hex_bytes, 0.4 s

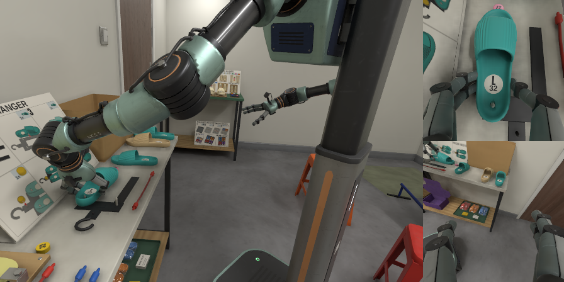R 219 287 1203, -87 49 -10, -22 -20 95, 126, tips 0 -75 146, 12 74 147, -12 74 147. L -334 407 622, 0 85 52, 100 1 -1, 49, tips 0 34 145, 12 -32 146, -12 -32 146. Base. Camera 430, 2 34 94, 100 -7 0

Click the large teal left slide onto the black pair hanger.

8088048168008008000008008008008008008008008008008527ED76A7F7804819B75800800800800800800800800800800800800
